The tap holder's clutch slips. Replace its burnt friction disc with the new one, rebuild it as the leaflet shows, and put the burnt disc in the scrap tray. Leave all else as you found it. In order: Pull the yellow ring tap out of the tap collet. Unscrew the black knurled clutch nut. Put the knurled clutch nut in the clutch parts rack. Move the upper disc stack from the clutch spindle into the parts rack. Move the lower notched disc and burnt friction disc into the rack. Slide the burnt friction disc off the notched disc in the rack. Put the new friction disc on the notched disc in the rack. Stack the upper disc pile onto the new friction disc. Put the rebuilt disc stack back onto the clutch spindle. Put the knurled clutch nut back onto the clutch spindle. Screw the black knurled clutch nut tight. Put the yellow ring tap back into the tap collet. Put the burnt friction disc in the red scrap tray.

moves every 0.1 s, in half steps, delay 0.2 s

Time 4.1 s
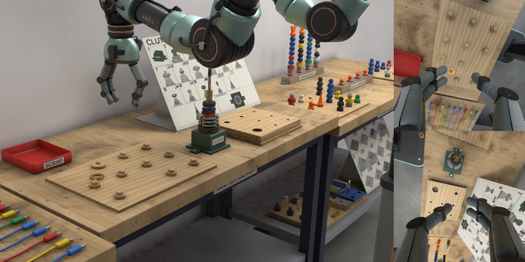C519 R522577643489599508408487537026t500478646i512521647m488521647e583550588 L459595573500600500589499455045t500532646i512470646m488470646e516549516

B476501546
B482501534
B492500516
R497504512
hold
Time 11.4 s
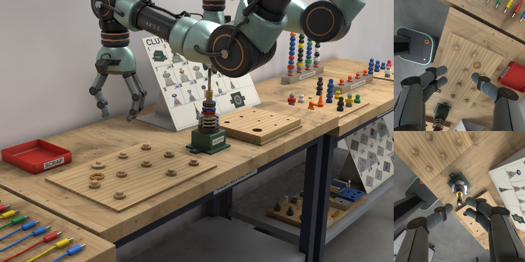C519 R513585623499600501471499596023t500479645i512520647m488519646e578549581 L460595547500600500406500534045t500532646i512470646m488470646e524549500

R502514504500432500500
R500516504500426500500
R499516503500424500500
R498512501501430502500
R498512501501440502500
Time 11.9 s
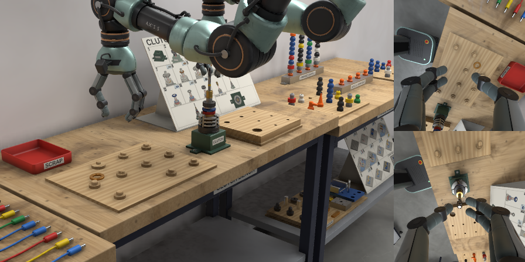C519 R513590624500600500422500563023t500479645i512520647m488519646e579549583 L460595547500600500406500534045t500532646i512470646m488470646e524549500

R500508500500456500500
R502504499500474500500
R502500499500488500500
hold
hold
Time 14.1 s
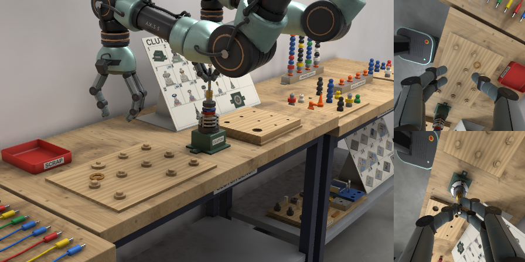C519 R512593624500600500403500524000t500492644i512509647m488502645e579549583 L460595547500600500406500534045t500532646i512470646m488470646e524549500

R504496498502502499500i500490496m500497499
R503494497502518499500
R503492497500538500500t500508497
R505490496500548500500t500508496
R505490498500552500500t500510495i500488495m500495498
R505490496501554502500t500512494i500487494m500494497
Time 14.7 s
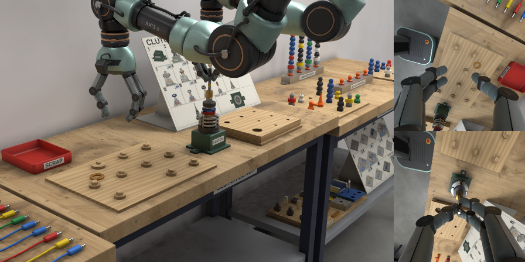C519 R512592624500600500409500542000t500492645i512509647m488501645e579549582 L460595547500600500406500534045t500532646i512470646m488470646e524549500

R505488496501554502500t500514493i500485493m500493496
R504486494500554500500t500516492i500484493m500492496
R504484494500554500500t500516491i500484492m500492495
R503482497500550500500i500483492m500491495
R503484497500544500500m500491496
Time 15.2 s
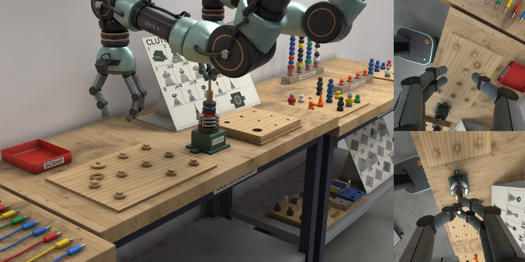C519 R513591623500600500442500581000t500493645i512508647m488500644e579549581 L460595547500600500406500534045t500532646i512470646m488470646e524549500

R503484497500534500500i500482492
R505484496500524500500
R504484498500512500500
R502486499
R501488497501500502500
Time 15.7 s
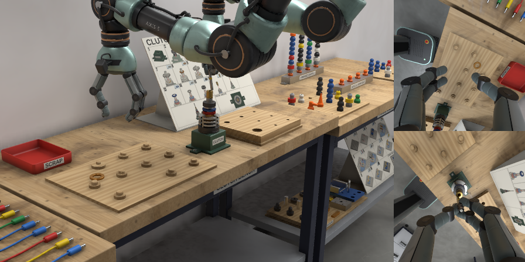C519 R513587623500600501472500596000t500494644i512508647m488500644e578549581 L460595547500600500406500534045t500532646i512470646m488470646e524549500

R501492497
hold
hold
hold
B500500497
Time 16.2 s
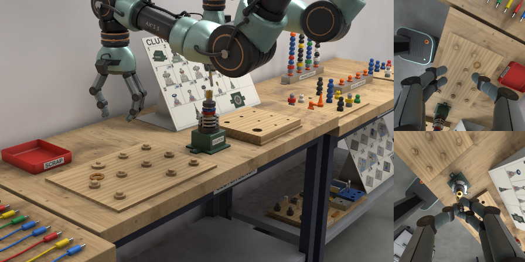C519 R513585623499600501472499596000t500494644i512508647m488500644e578549581 L460595547500600500406500534045t500532646i512470646m488470646e524549500

B500500488
Rt500514493i500481491 B500500476
B500500464
R504498500 B500500452
B500500443
B500500435
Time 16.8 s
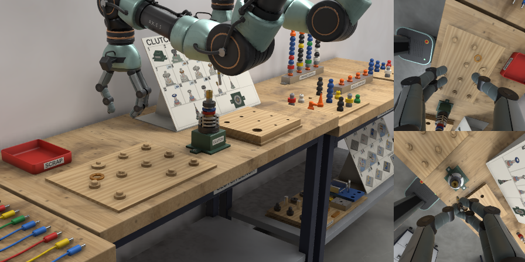C519 R523585630499600501481499598000t500494644i512508647m488499644e586549583 L464595558500600500409500542045t500532646i512470646m488470646e523549509

B500500429
B500500427
B500500425
B500500425
B500500431
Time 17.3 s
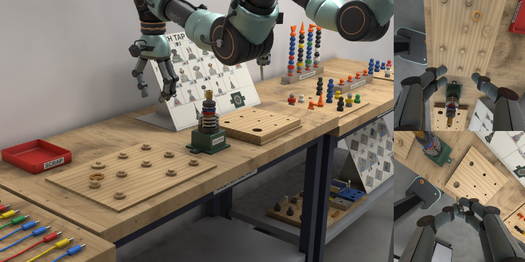C519 R558585646500600501507499600000t500494644i512508647m488499644e607549584 L482595593500600500423500564045t500532646i512470646m488470646e526549530

B500500437
B500500443
B500500454
B500500465
B500500477
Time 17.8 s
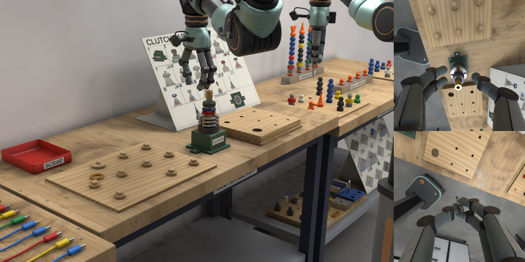C519 R593585652500600501531499595000t500494644i512508647m488499644e624549581 L506595619500600500441500581045t500532646i512470646m488470646e533549546

R499498497501500498500 B500500489
hold
hold
hold
hold
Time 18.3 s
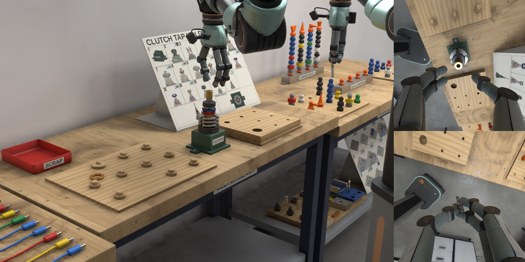C519 R601585652500600501537499593000t500494644i512508647m488499644e627549579 L513595625500600500446500584045t500532646i512470646m488470646e535549549

Ri500481490
hold
hold
Rt500512494i500482491m500493496 L498504495500502500500
Rt500510495i500484492m500495497 L495514493500506500500
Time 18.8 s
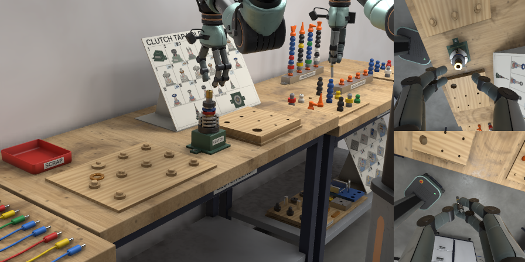C519 R601585652500600501536499593000t500494644i512508647m488499644e627549579 L513595624500600500446500584045t500532646i512470646m488470646e535549549

Rt500508497i500486493m500496498 L491530491500508500500
Rt500507497m500497498 L492542489502508501500
Ri500487494m500497499 L496548491
Rt500507497i500488494m500498499 L498548495
Rt500506497 L501534498
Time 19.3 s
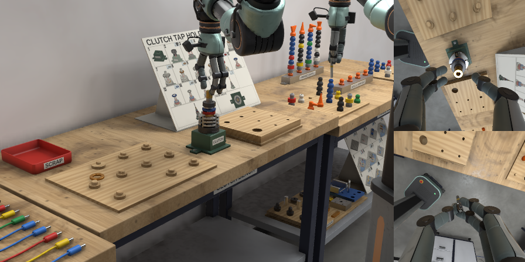C519 R601585652500600501536499593000t500493645i512508647m488500644e627549579 L511602623500600500451500587045t500532646i512470646m488470646e534550546

Rt500506498 L501520498
Ri500489495m500498499 L501508498
hold
L501498498
hold
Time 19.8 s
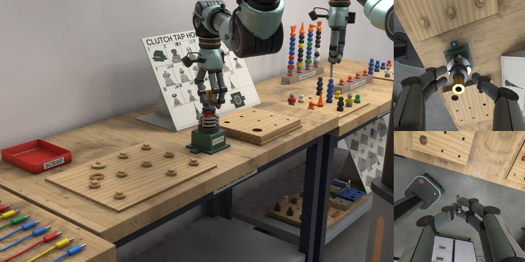C519 R601585652500600501536499593000t500492645i512507647m488500645e627549579 L511610623500600500451500587045t500532646i512470646m488470646e533551546

Lt500496500i500504500m500504500
Rt500506497 Lt500488500i500512500m500512500
Lt500488500
Lt500496499i500503499m500503499
Lt500488495i500509497m500509497
Lt500477490i500517494m500517494
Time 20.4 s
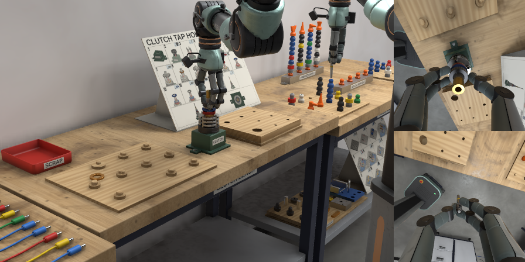C519 R601585652500600501536499593000t500492645i512507647m488500645e627549579 L511610623500600500451500587028t500523646i512478647m488478647e533551546

L502498496500494500500t500471486i500522492m500522492
L502496496500454500500
L502496496500412500500t500471486i500522491m500522491
L501496498500394500500
L501496498500390500500i500522492
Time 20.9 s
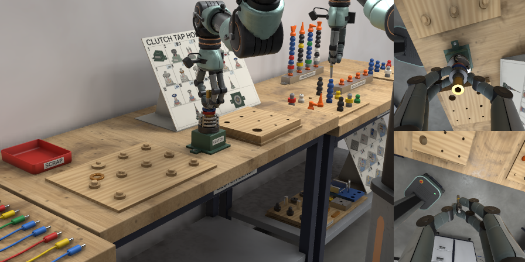C519 R601585652500600501536499593000t500492645i512507647m488500645e627549579 L511610623500600500432500573025t500521644i512479646m488479646e534551546

L501496498500388500500
L502496496500388500500
L502496496500392500500
L501496498500390500500
L501496498500392500500
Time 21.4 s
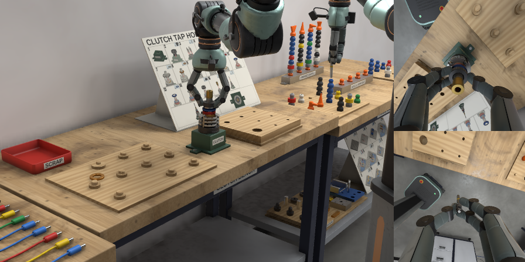C519 R601585652500600501536499593000t500492645i512507647m488500645e627549579 L511610622500600500403500478025t500521644i512479646m488479646e533551546

L501496498499392502500
L503496499499390502500
L503496499500390500500
L501496498500388500500
L501496498500388500500
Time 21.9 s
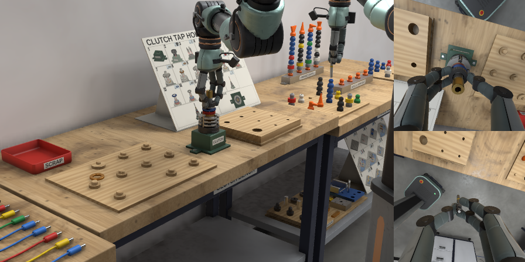C519 R601585652500600501536499593000t500492645i512507647m488500645e627549579 L511610622500600500469500405025t500521644i512479646m488479646e534551546

L501496498499392502500
L501496498499392502500
L501496498500390500500
L501496498500392500500
L501496498500390500500
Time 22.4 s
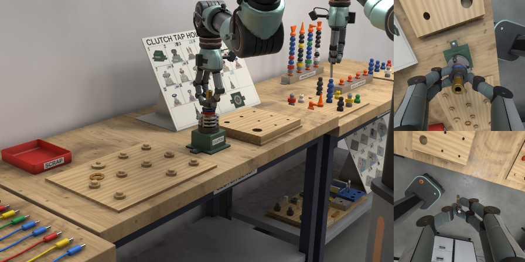C519 R601585652500600501536499593000t500492645i512507647m488500645e627549579 L511610622500600500567500426025t500521644i512479646m488479646e534551546

L501496498500390500500
L501496498500388500500
L499496497500390500500
L499496497500390500500
L501496498500390500500
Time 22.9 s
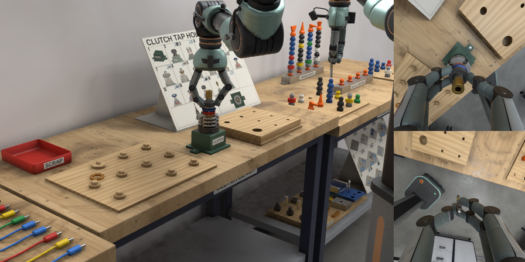C519 R601585652500600501536499593000t500492645i512507647m488500645e627549579 L511610623500600500598500520025t500521644i512479646m488479646e534551546

L501496498500390500500
L502496496500392500500
L500496496500388500500
L502496496500396500500
L501496498500436500500
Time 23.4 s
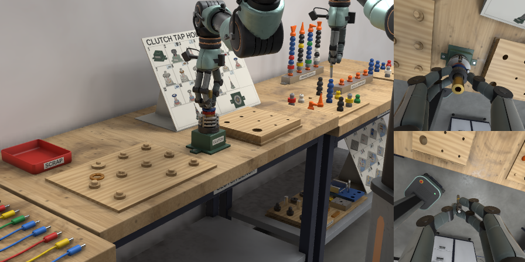C519 R601585652500600501536499593000t500492645i512507647m488500645e627549579 L511610623500600500532500595025t500521644i512479646m488479646e534551546

L502498496500480500500
hold
hold
Lt500485495i500512497m500512497
L501496498500510500500t500499500i500501500m500501500
L502496496500548500500t500501500i500499500m500499500
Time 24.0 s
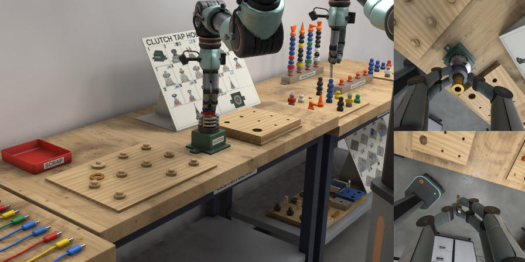C519 R601585652500600501536499593000t500492645i512507647m488500645e627549579 L511610623500600500493500600025t500521644i512479646m488479646e534550546

L502498496501588498500t500502500i500498500m500497500
L502498496501608498500t500502499i500497499m500496499
L501498498500610500500m500497500
L501498498500610500500i500498500
L501498498500612500500
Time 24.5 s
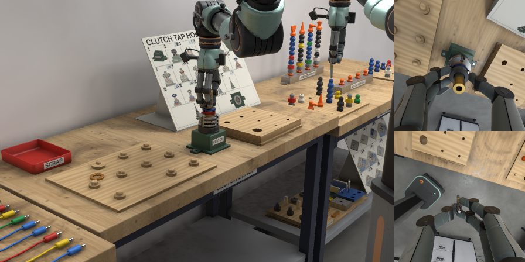C519 R601585652500600501536499593000t500492645i512507647m488500645e627549579 L511609623500600500557500582032t500525645i512476646m488476646e534550546

L502498496502610501500t500501500i500498500m500499500
L502498496503612499500t500502501i500498500
L500498496501612498500
L499498497500612500500m500499501
L499498497500610500500
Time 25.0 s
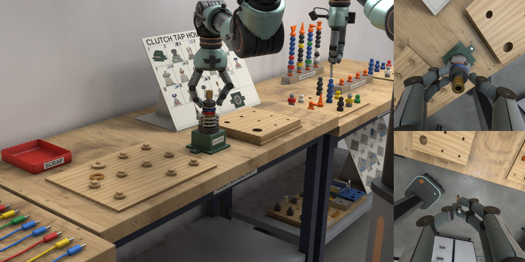C519 R601585652500600501536499593000t500492645i512507647m488500645e627549579 L511610622500600500599500490036t500527645i512474646m488474646e534551546

L501496498500614500500
L499496497500610500500
L499498497500612500500
L499498497500612500500
L501498498501612498500
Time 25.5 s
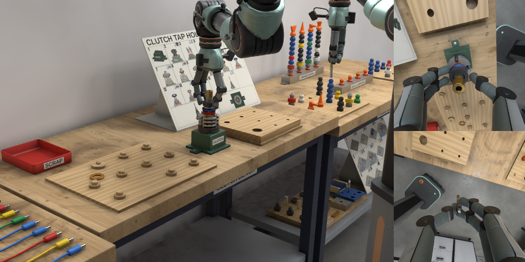C519 R601585652500600501536499593000t500492645i512507647m488500645e627549579 L511609622500600499540500408037t500528645i512473646m488473647e534551546

L501498498501610498500
L499498497502610501500
L499498497502612501500
L501498498500612500500
L501498498500614500500
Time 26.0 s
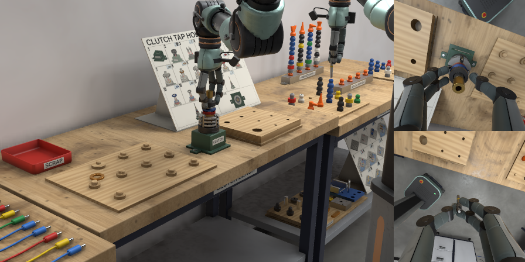C519 R601585652500600501536499593000t500492645i512507647m488500645e627549579 L511609622500600500439500421037t500528645i512473646m488473647e534551545

L501498498500610500500
L500498500500614500500
L500498500500610500500
L501498498500610500500
L501496498500604500500
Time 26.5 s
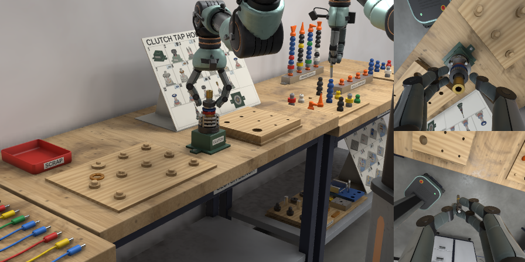C519 R601585652500600501536499593000t500492645i512507647m488500645e627549579 L511610623500600500401500516037t500528645i512473646m488473647e533550546

L501496498500564500500
L501498498500522500500
hold
hold
Lt500496500i500503500m500505499
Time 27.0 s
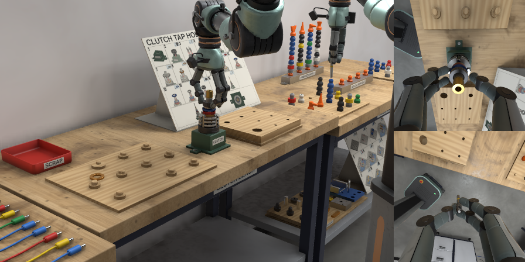C519 R601585652500600501536499593000t500492645i512507647m488500645e627549579 L511610623500600500428500569037t500528645i512473646m488473647e533550546

L502498496502498501500i500509500
L502498496502496501500t500495501m500506500
L501498498500488500500t500496500i500504500m500504500
L501498498500454500500t500501500i500499500m500504500
L501498498500414500500t500494498i500504499m500504499
L501498498500394500500t500482494i500513496m500512496
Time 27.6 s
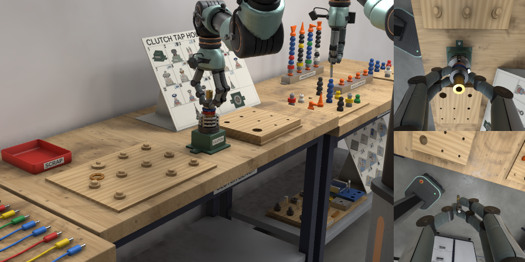C519 R601585652500600501536499593000t500492645i512507647m488500645e627549579 L511609623500600500422500562028t500524646i512479647m488478647e534550546

L501496498500392500500t500476491i500518494m500516495
L501496498500388500500t500478491m500515495
L502496496500388500500t500480492
L502496496502386501500t500480491
L501496498500386500500t500480492m500514495
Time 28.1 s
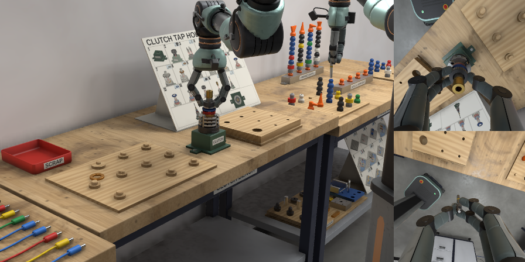C519 R601585652500600501536499593000t500492645i512507647m488500645e627549579 L511610622500600500405500468025t500522645i512480646m488480646e534551546

L501496498500388500500t500478491i500518494m500516494
L501496498499388502500t500476489i500520492m500517493
L503496499499388502500t500478490i500519493m500516494
L501496498500388500500t500477490m500517494
L501496498500388500500t500476489i500520492m500518493
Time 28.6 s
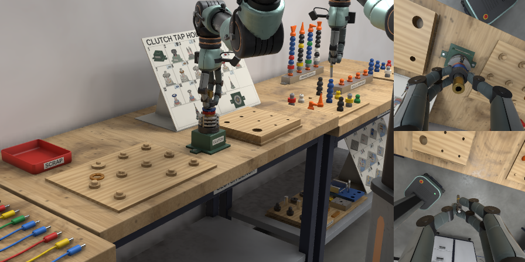C519 R601585652500600501536499593000t500492645i512507647m488500645e627549579 L511610622499600499483499402024t500522645i512480646m488480646e534550546

L501496498500388500500
L501496498500386500500t500481492i500516494m500513495
L501496498500388500500m500514495
L501496498499388502500t500478490i500518493m500516494
L501496498499390502500t500475489i500520492m500518493
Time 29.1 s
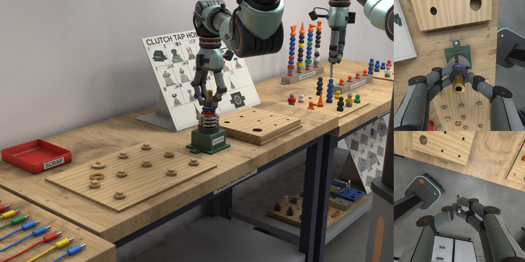C519 R601585652500600501536499593000t500492645i512507647m488500645e627549579 L511609623500600500578499438024t500522645i512480646m488480646e534550546

L501496498500390500500
L501496498500386500500t500481492i500516494m500514495
L501496498500386500500t500480492
L501496498500390500500t500478490i500518493m500516494
L502496496500388500500t500480492i500517494m500515495
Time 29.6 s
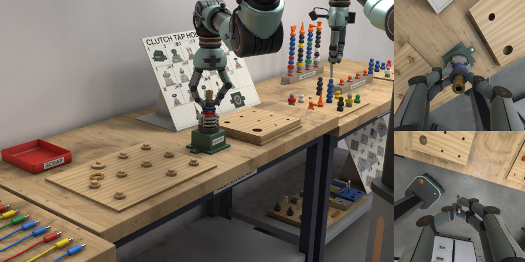C519 R601585652500600501536499593000t500492645i512507647m488500645e627549579 L511609623500600499593500538024t500522645i512480646m488480646e533550546

L502496496500386500500t500483493i500515495m500513496
L501496498500388500500t500480492i500517494m500515495
L501496498500394500500t500481492i500516494m500514495
L501496498500436500500t500479491i500518494m500516494
L501496498500476500500t500483493i500515495m500513495
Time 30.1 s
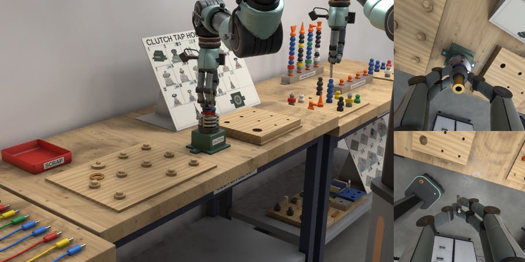C519 R601585652500600501536499593000t500492645i512507647m488500645e627549579 L511609623501600500513500599024t500522645i512480646m488480646e533550546

hold
hold
Lt500482493
hold
L504496497
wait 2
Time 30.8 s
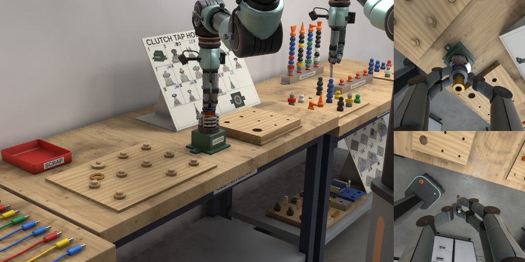C519 R601585652500600501536499593000t500492645i512507647m488500645e627549579 L511609623501600500493500600025t500522645i512480646m488480646e533550546

L503496499500502500500t500486495i500512496m500510497
L503496499500510500500t500495499i500504499m500503499
L504494497500548500500t500501500i500499500m500499500
L504496497500588500500t500502500i500498500m500498500
L502496496502606501500t500503500i500497500m500497500
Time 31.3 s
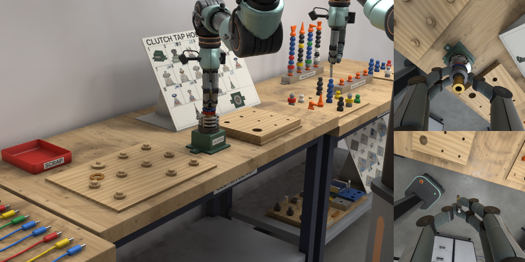C519 R601585652500600501536499593000t500492645i512507647m488500645e627549579 L511609623501600500502500600026t500523646i512479646m488479646e533550546

L501496498502610501500t500504500i500497500m500496500
L501498498500610500500m500496500
L502500496500614500500m500498500
L500500496500612500500i500499500m500499500
L500498496500612500500i500499500m500499500
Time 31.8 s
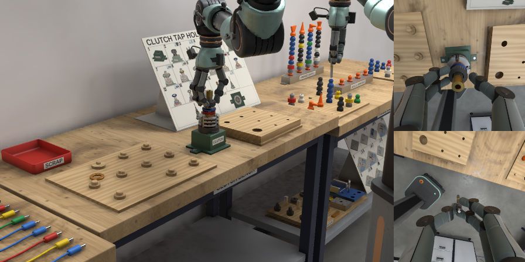C519 R601585652500600501536499593000t500492645i512507647m488500645e627549579 L512609623500600500586500552035t500527646i512475647m488474646e534550546

L499496497500612500500i500499500
L500498496500612500500
L500498496500614500500i500499500
L501498498500612500500
L501498498500612500500
